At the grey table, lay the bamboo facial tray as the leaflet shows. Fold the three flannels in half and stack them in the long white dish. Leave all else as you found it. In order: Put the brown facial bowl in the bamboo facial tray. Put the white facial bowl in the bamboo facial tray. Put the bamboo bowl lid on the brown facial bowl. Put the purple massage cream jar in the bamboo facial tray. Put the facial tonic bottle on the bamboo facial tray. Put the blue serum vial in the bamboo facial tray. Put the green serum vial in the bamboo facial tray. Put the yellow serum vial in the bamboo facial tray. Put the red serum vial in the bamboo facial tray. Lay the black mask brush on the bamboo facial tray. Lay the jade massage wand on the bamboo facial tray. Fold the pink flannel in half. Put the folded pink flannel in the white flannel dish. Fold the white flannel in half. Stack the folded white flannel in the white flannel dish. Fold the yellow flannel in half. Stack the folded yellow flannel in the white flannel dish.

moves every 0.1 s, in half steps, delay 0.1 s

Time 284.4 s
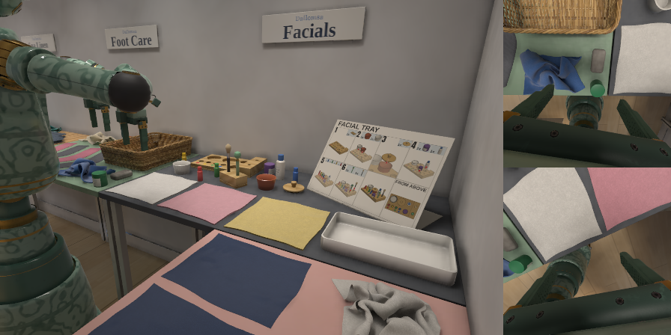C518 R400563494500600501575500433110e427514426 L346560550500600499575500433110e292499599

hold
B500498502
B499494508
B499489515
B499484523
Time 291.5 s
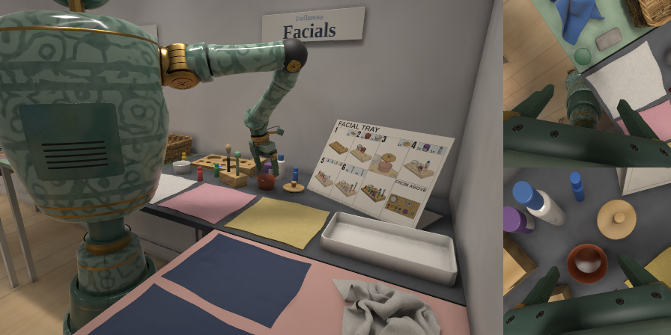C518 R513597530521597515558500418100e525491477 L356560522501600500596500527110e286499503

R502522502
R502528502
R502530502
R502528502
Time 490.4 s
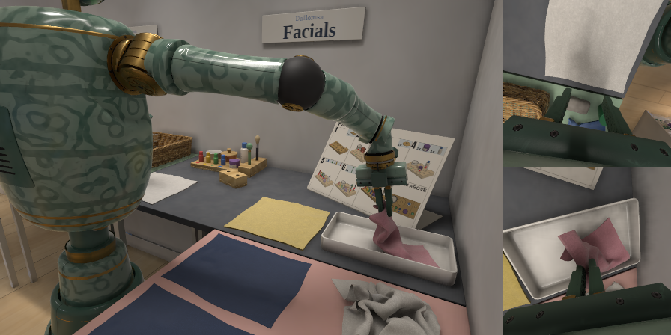C518 R582590423519598490585479451007e518507388 L380581539500600500453500412054e307523541

R476522515505500511500
R475522513507500511500
R477520513507500509500e503500506
R478520515505500511500e501500510
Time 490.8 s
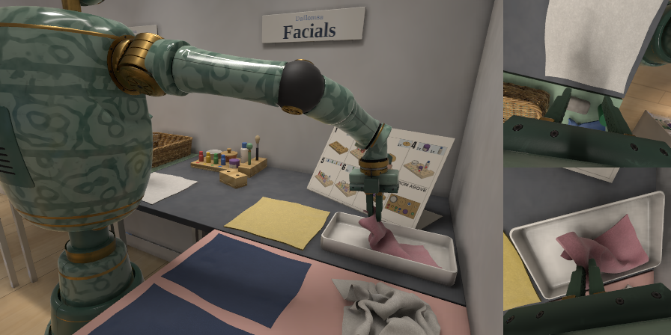C518 R577595426511599494586487451007e518508389 L380581538500600500453500412054e307523541

R478520515507500511500
R477524513507500511500
R479524511505500511500
R481524510505500511500
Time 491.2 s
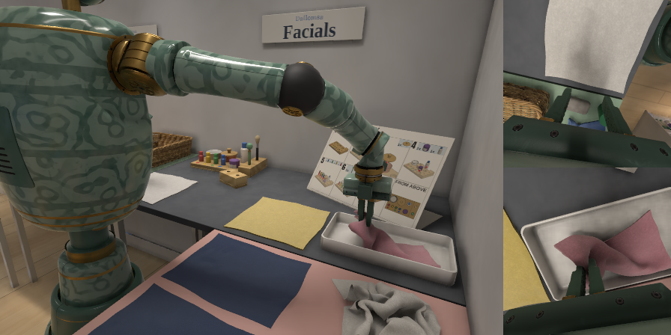C518 R573599429504600498587496450007e519509391 L380581539500600500453500412054e307523541

R481526510507500509500
R485528510505500507500
R491522505503500506500
R492518503502500504500
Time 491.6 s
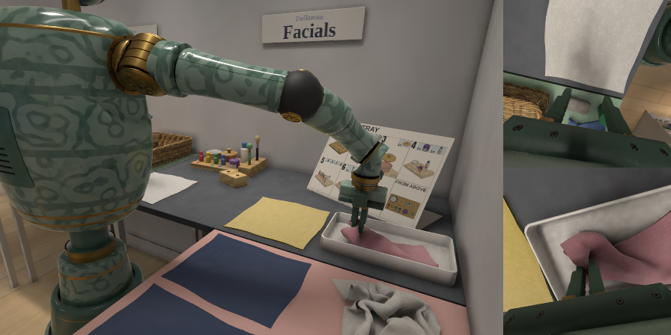C518 R569605431497600502587503450007e519513393 L380581539500600500453500412054e307523541

R494512503
R498506500502500502500
hold
hold
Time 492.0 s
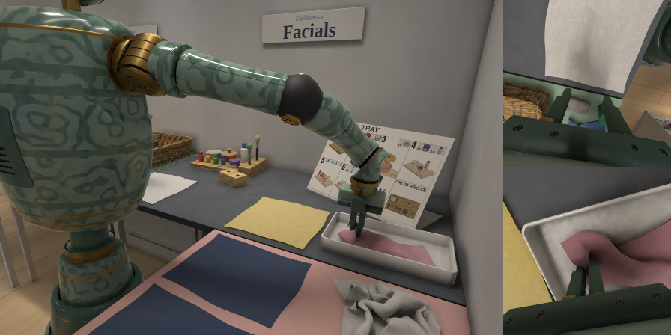C518 R569608431496600503587505450007e519514395 L380581539500600500453500412054e307523541

R498500500
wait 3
R500496500
R502490500498500500500
R502484498498500498500
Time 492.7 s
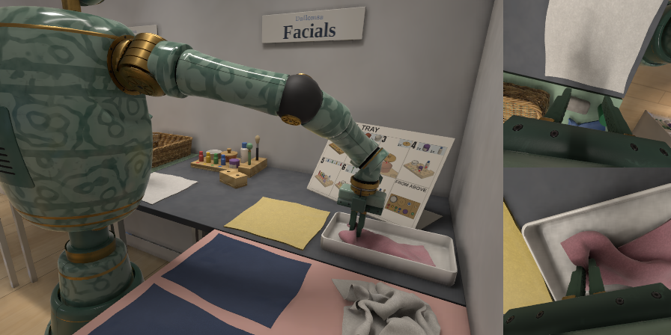C518 R568607431496600503587505450007e519514395 L380581539500600500453500412054e307523541

R503478496498500496500
R507468495497500494500
R511462493497500492500
R513460490495500493500
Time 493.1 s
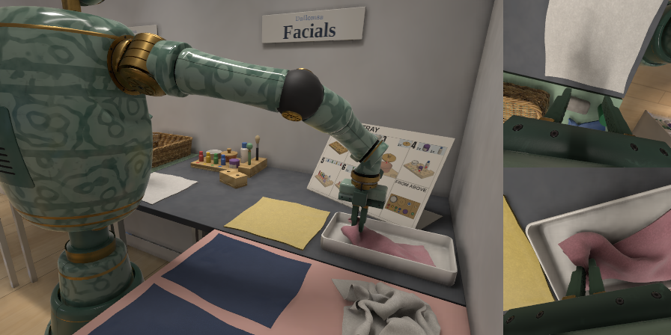C518 R570602431500600501587500450007e519510391 L380581539500600500453500412054e307523541

R515460490495500491500
R517462488495502491500
R517464488493502491500
R519464488493500489500
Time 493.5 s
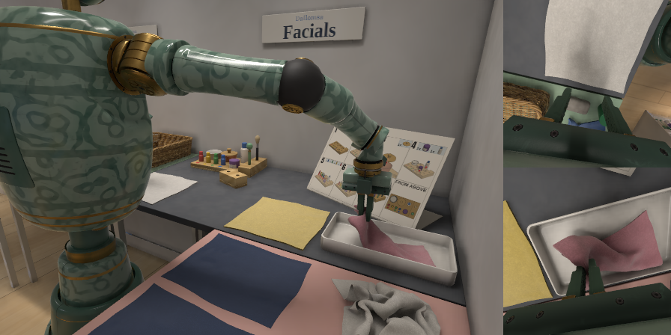C518 R574593428507600496586492450007e518507388 L380581539500600500453500412054e307523541

R520464485495500489500
R522464483495502489500
R522464485492502487500
R520466485492500487500
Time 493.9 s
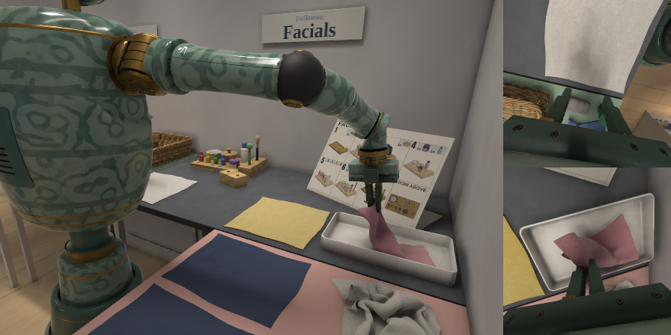C518 R578585425516598492585482450007e517504385 L380581538500600500453500412054e307523541

R522466483493502489500
R524466483493502489500
R524466483492502487500
R524466483494502487500
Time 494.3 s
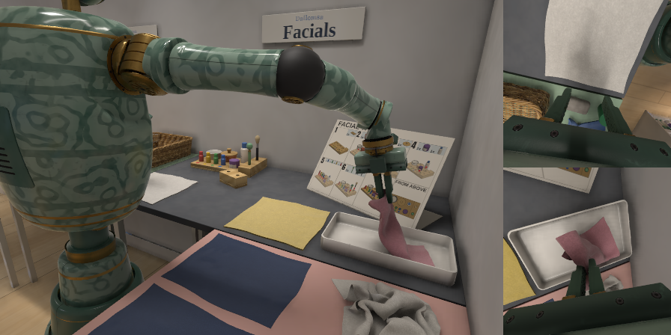C518 R584578421524596486582472450007e517503384 L380581539500600500453500412054e307523541

R524468481494502487500
R526468481492504487500
R528468481492504487500
R528472481494504487500
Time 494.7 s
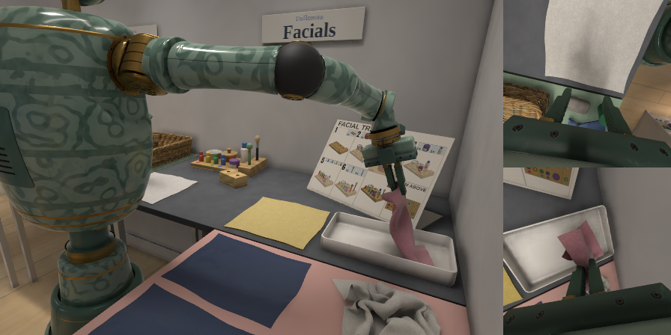C518 R589570417533592481578462450007e516501383 L380581538500600500453500412054e307523541

R530474478494504487500
R532476478494504487500
R532478478494504487500
R534480478496506484500
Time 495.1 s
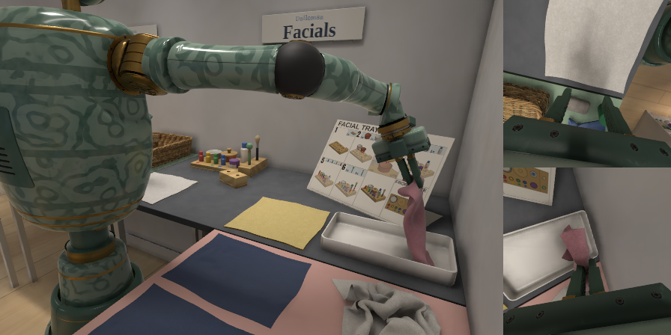C518 R596565413541588477572453449007e516501383 L380581539500600500453500412054e307523541

R534482478496506484500
R528488481497504488500
R522492483497504490500
R515496488497502492500
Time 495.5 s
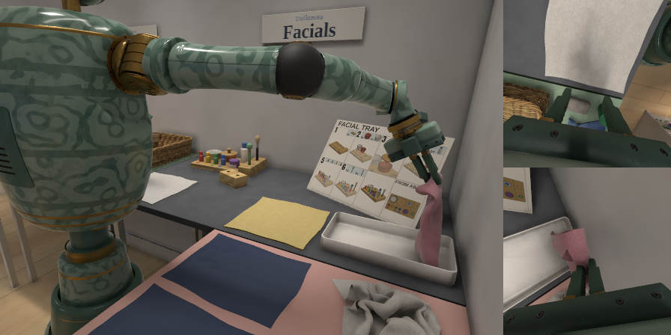C518 R603562408548584473565445448007e517502384 L380581539500600500453500412054e307523541

R509496495499502494500
R504498498
hold
hold
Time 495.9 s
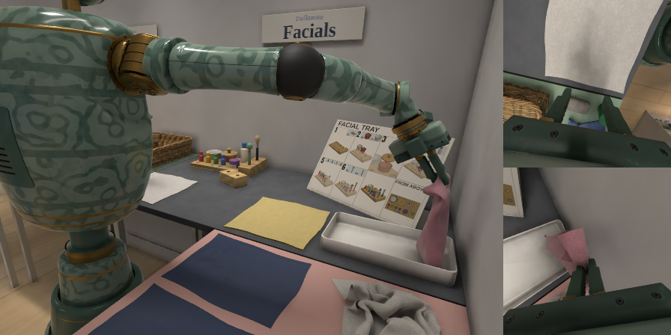C518 R605562407550582472563443447007e517502384 L380581539500600500453500412054e307523541

hold
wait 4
R500496498
R500494498
R502488500500502498500
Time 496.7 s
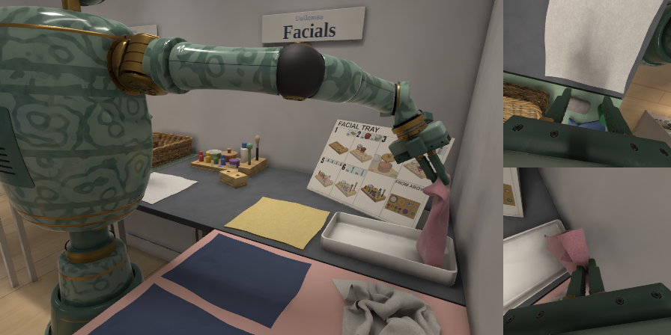C518 R605561407550582472563443447007e517502384 L380581539500600500453500412054e307523541

R502484498
R502480498502504500500
R502476498
R502474496502504498500
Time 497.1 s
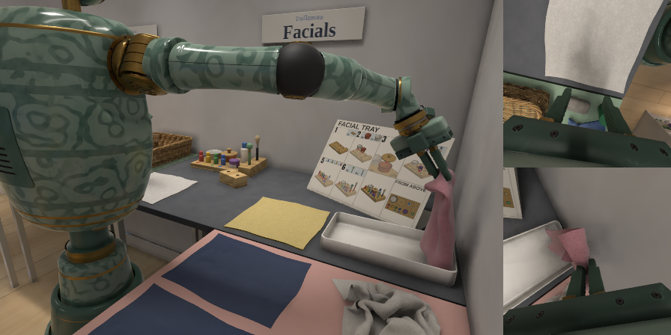C518 R605558407550582471562444445007e517501384 L380581539500600500453500412054e307523541

R502474496503504496500
R502478496502504498500
R502482498502504500500
R502488500
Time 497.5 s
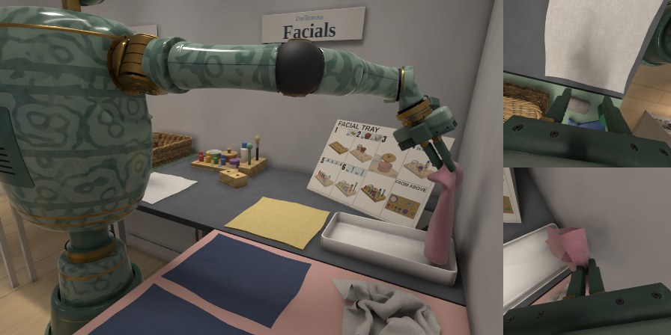C518 R606553406550582472560444443007e517501383 L380581538500600500453500412054e307523541

R502492498500502498500
hold
hold
hold
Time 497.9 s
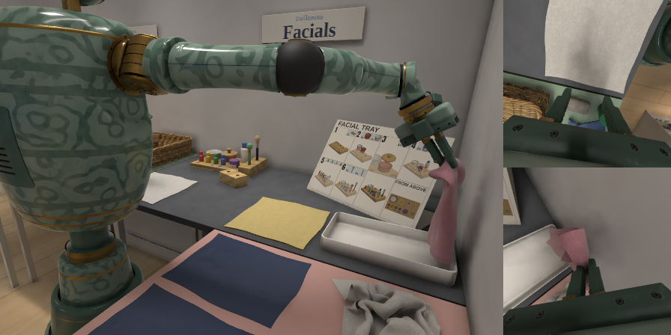C518 R606551406550582471559444442007e517500383 L380581539500600500453500412054e307523541

hold
hold
hold
hold
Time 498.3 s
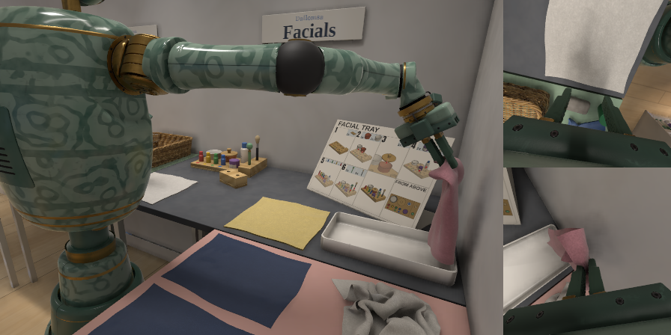C518 R606551406550582471559444442007e517500383 L380581539500600500453500412054e307523541

hold
hold
hold
hold
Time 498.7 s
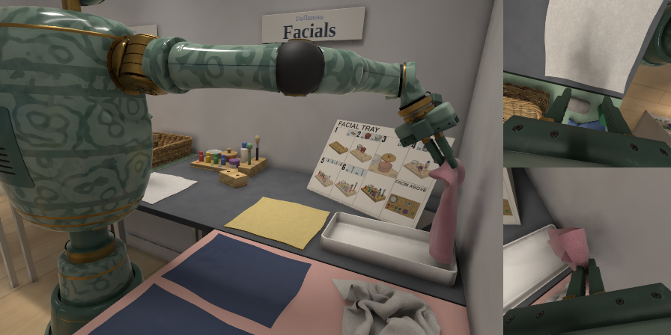C518 R606551406550582471559444442007e517500383 L380581539500600500453500412054e307523541

hold
hold
hold
hold
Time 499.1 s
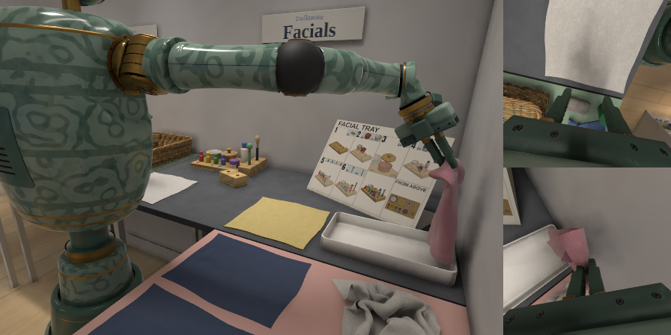C518 R606551406550582471559444442007e517500383 L380581539500600500453500412054e307523541

hold
hold
R498496500500498500500
R496492502498494502500
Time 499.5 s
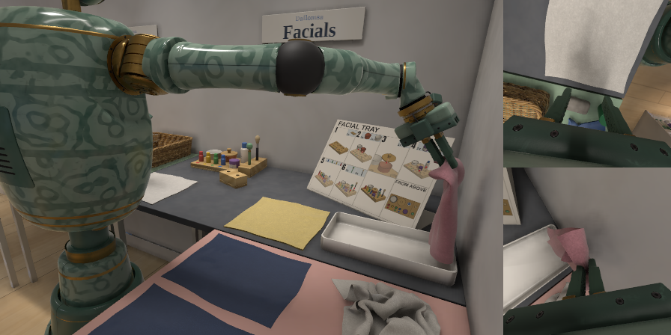C518 R606551406550582471559444442007e517500383 L380581539500600500453500412054e307523541

R493488505495490505500
R489484509491484507500
R485482512487478512500
R481482512486474514500
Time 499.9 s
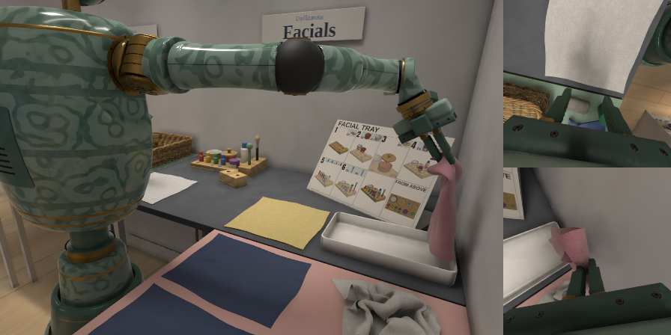C518 R604548408549583472567444452007e516500383 L380581539500600500453500412054e307523541

R480482515485472512500
R478484515485470512500
R478488515486470514500
R478490515486470514500
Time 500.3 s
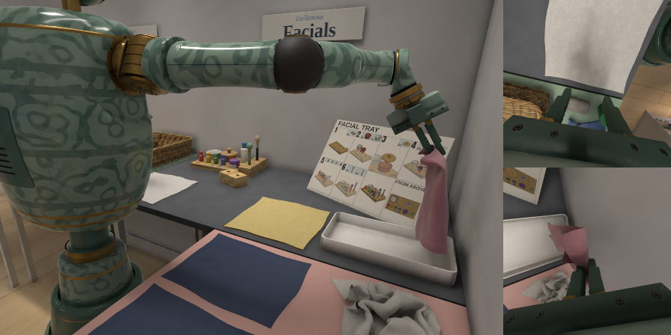C518 R600545411547584473581447474007e516499381 L380581539500600500453500412054e307523541

R478490517485470512500
R476490515485470512500
R476492515485470512500
R476494515485470512500
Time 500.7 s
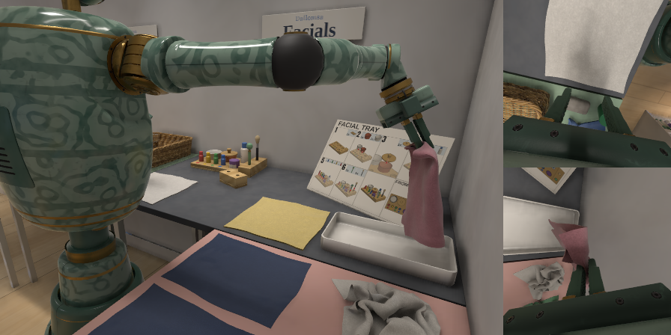C518 R595543414546585475588453500007e515498379 L380581539500600500453500412054e307523541

R476494515485470512500
R476494515485470512500
R476496515485470512500
R476496515485468512500
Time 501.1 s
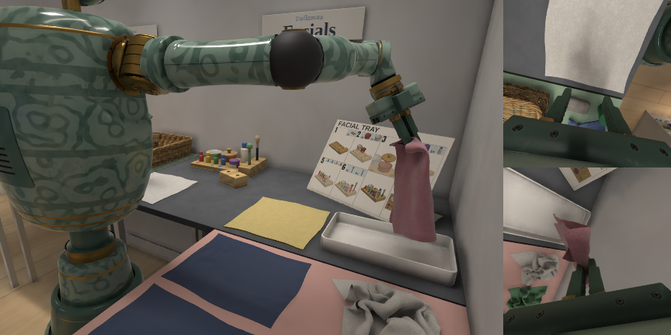C518 R589542418544586475589462526007e514497378 L380581539500600500453500412054e307523541

R474496515485468512500
R474498515485470512500
R476498515485470510500
R476498515485470510500
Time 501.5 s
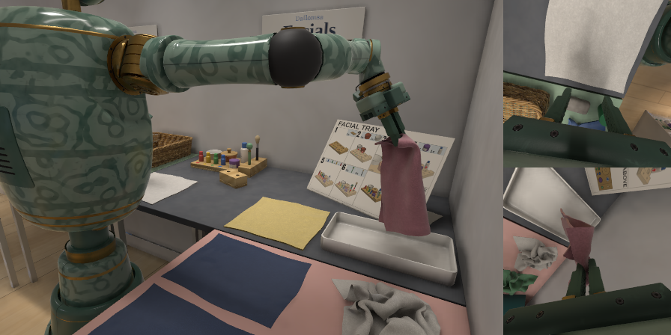C518 R583541421543587476582473550007e514497378 L380581539500600500453500412054e307523541

R474498515485470510500
R474500515485468510500
R474500515485468510500e500506498
R474498515485470510500
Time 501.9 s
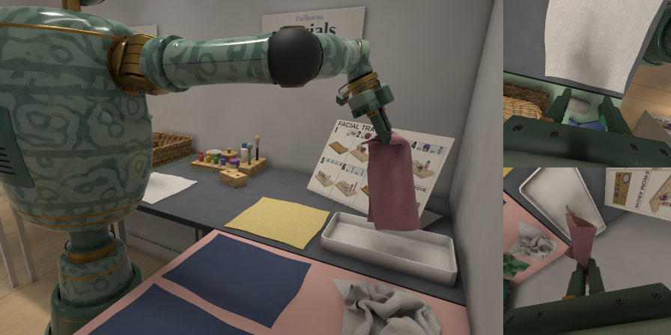C518 R578541425543587476569486571007e513497377 L380581539500600500453500412054e307523542

R474498515485470510500
R474498515485468510500
R474500515485468510500 L498500498
R476500515485468508500
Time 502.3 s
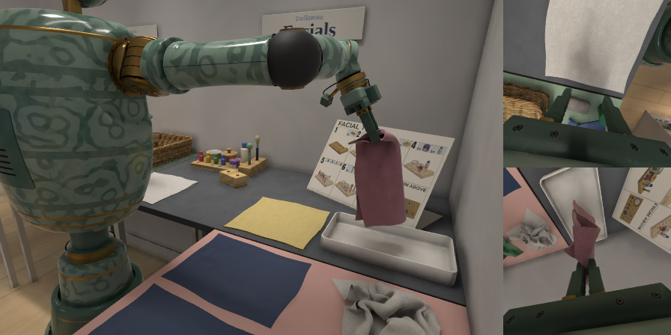C518 R572541428543587476550499586007e514497377 L380581539500600500453500412054e307523542

R476500515483470508500
R475500513483470508500
R474500515485470508500
R473500513485470508500
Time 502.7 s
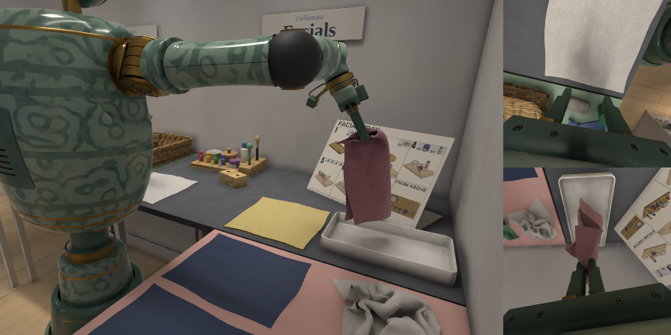C518 R567541431544586475528513595007e514497378 L380581538500600500453500412054e307523542

R474502515483468508500
R476502515481468508500
R476500515483470506500
R474500515483470506500
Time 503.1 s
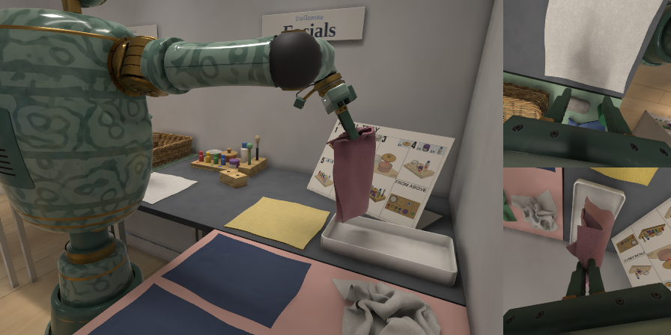C518 R561541435545585474504527596007e515498379 L380581538500600500453500412054e307523542

R473502513483470508500
R475502513483472506500
R476502515481472506500
R476502515479470507500
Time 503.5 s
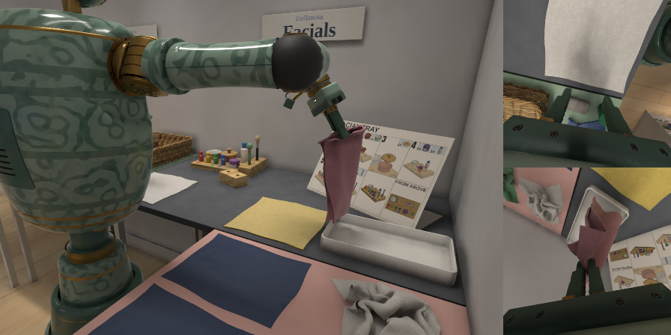C518 R555542438547584473482539590007e516499381 L380581538500600500453500412054e307523542

R476504515478470505500
R473504513480472504500
R473506513480472504500e508502515
R476506515478472505500e510502519
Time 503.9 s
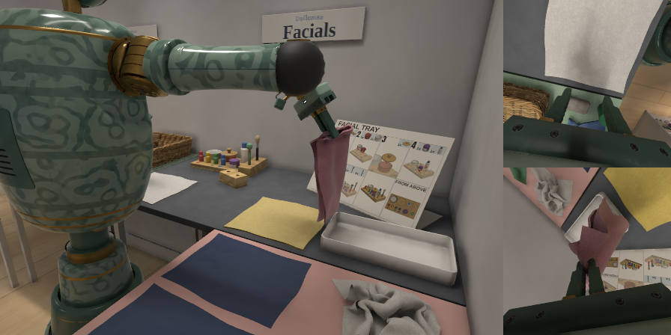C518 R550543441550582472463550578007e517500384 L380581538500600500453500412054e307523542

R476506515476472505500e511508523
R474510515476472503500e511508523
R476512515476474501500e509510525
R475512513476476501500
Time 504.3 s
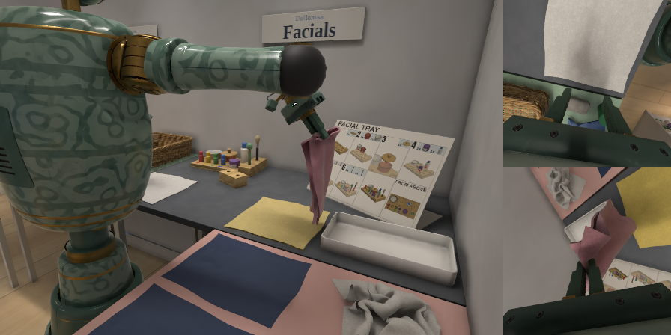C518 R544545445556577469446562556007e519502390 L380581539500600500453500412054e307523541

R477514511478480501500
R483510508482486500500
R489508505488490499500
R494504503494494499500
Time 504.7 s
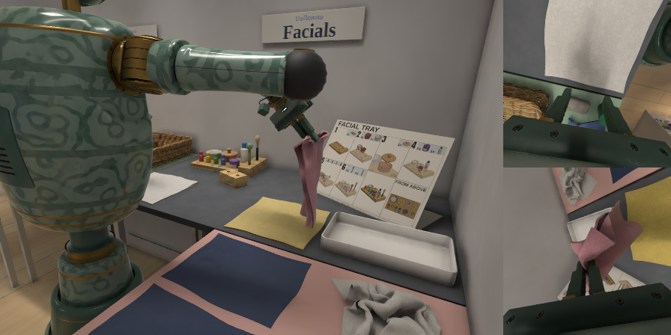C518 R540547447561572465439570538007e521503395 L380581539500600500453500412054e307523541

R498502500
R500500500498500500500
hold
hold
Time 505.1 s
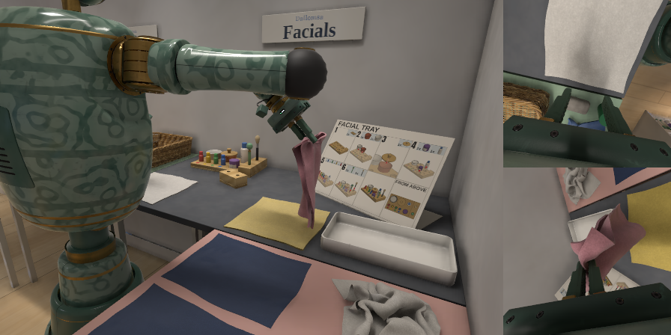C518 R539548447561571465439571536007e521503395 L380581538500600500453500412054e307523541

hold
hold
hold
hold
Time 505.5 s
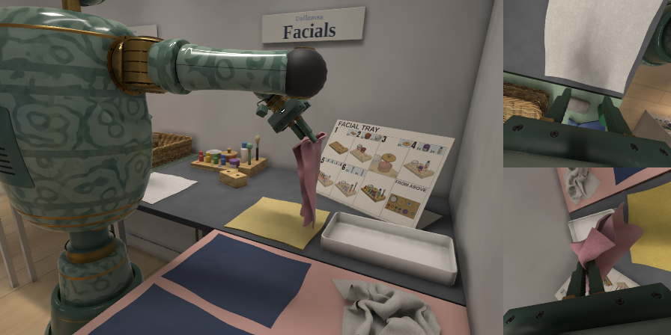C518 R539548447561571465439571536007e521503396 L380581538500600500453500412054e307523541

hold
hold
hold
hold
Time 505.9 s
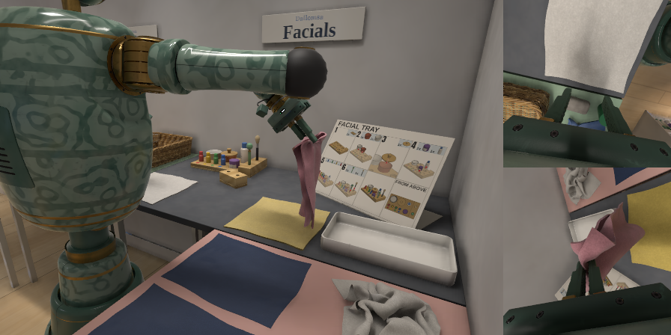C518 R539548447561571465439571536007e521503396 L380581538500600500453500412054e307523541

hold
hold
hold
hold
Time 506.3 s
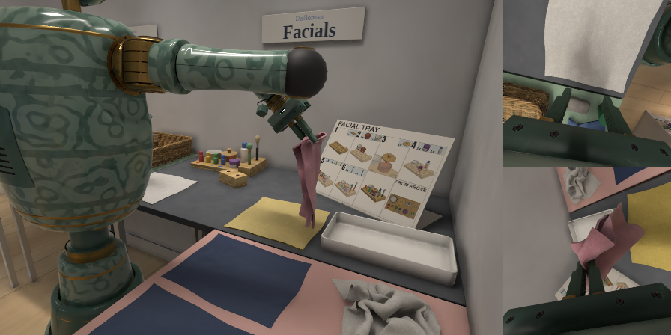C518 R539548447561571465439571536007e521503396 L380581538500600500453500412054e307523541

hold
hold
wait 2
R502502500
R504504503
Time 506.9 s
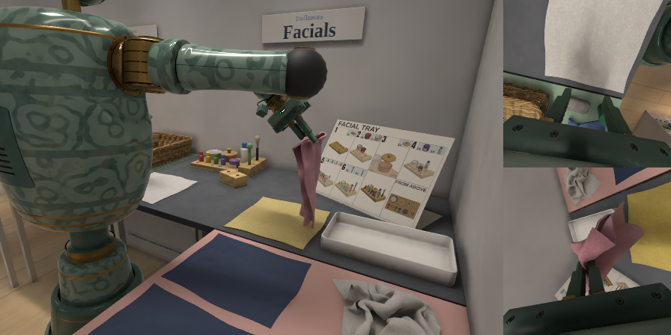C518 R539548447561571465439571536007e521503396 L380581538500600500453500412054e307523541

R511506507
R517510506500498500500e500500504
R525514507
R531516506
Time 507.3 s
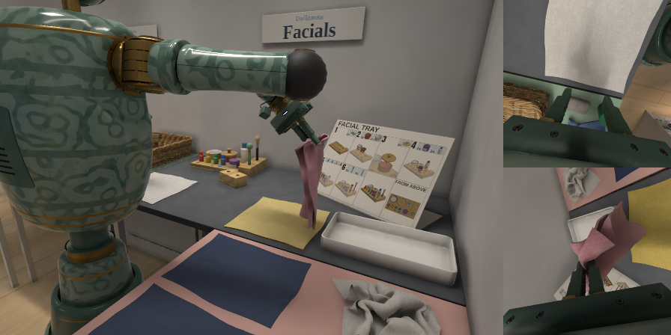C518 R543550449562571465439571535007e521504397 L380581539500600500453500412054e307523541

R532518502
R534518496
R533518490
R531518486
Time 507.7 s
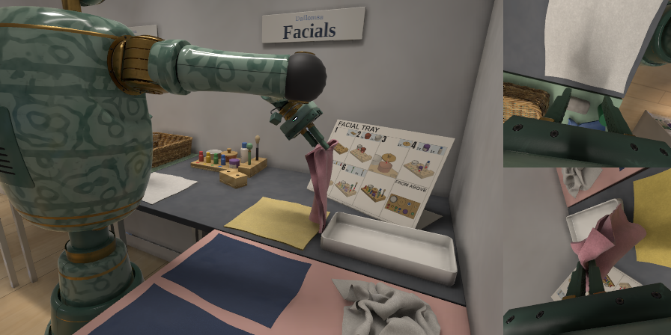C518 R550554449561571465439571535007e521505396 L380581538500600500453500412054e307523541

R528520485
R528522483500498502500
R526522483
R526522483
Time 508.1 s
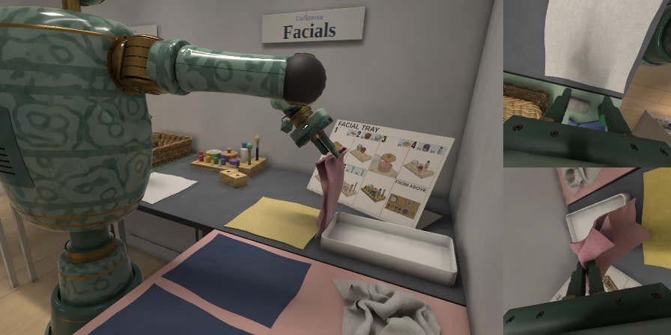C518 R557559446561571465438570535007e520505393 L380581538500600500453500412054e307523541

R524524483
R524524483
R524524483502500502500
R524526483
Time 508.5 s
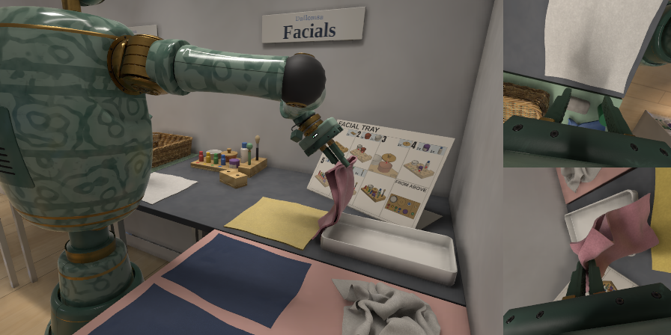C518 R563565442561572465438570535007e519506391 L380581538500600500453500412054e307523541

R522526483
R522526481500498502500
R522524483
R522526483502500502500
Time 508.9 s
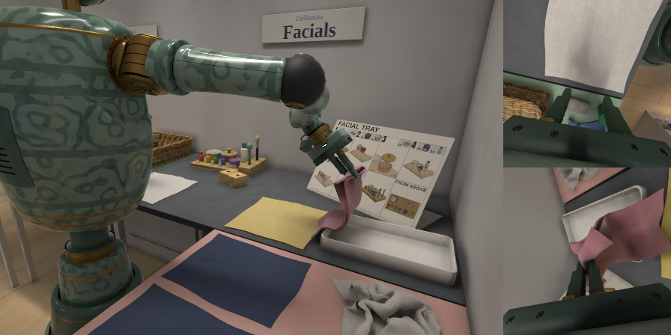C518 R568571438559573466437569536007e519506390 L380581538500600500453500412054e307523541

R522526481502500504500
R522524481
R522524481502498502500
R524524481502498502500
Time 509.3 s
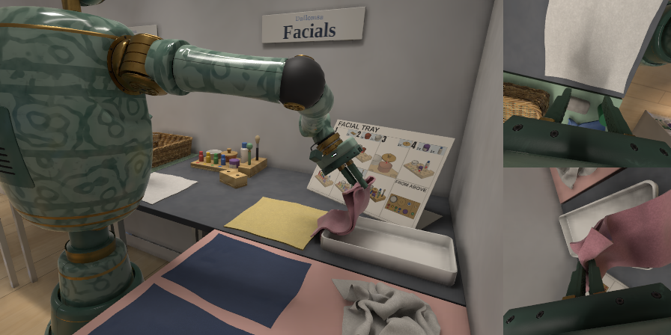C518 R573577435558574467436567537007e519507389 L380581538500600500453500412054e307523541

R524526481502500504500
R522526481
R522524481502498504500
R522524481
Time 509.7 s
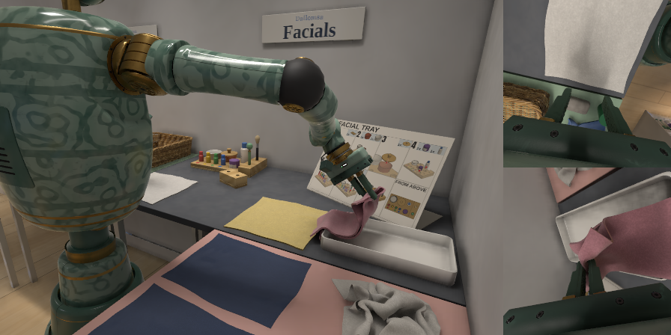C518 R578583431557576467434565538007e519508390 L380581538500600500453500412054e307523541

R522522479500500502500
R522522481502500504500
R522524483
R524524481502500504500
